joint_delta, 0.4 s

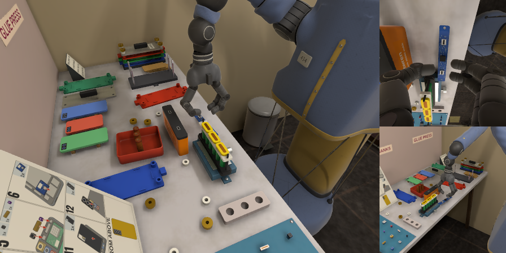R joints 130 27 -116 127 -56 24 11, 581 -18 65, 0 14 -99, -100 1 0, 30, tips 0 -27 159, 15 25 160, -15 26 160. Torso joints 490. Camera 842 523 530, -26 -70 -66, -93 37 -2

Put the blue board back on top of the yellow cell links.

R480504483510517465497500t500500500i500500500m500500500
